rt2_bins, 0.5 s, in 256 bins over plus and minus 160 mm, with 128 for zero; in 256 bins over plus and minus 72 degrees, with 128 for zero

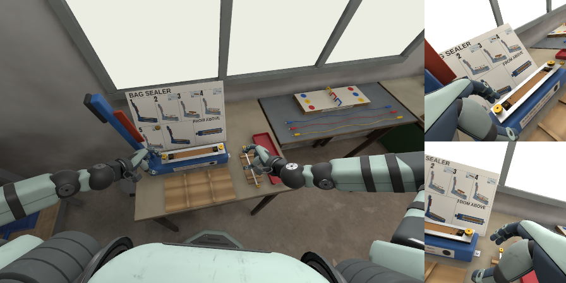R 429 -101 175, 8 57 -81, 100 -5 7, 55, tips 13 5 104, 20 70 106, 5 74 105, -8 33 56. L 390 232 171, 10 -48 -87, -99 -4 -9, 55, tips 13 -5 104, 20 -70 106, 5 -73 105, -9 -34 56. Base. Head 4 57. Camera 123 6 757, 54 4 -84, 7 -100 0

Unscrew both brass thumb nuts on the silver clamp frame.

0 164 170 113 95 131 143 179 129 144 126 127 121 127 128 120 126 128 128 126 154 132 114 155 137 152 179 129 112 126 127 135 127 128 136 126 127 128 127 128 128 128 128 128
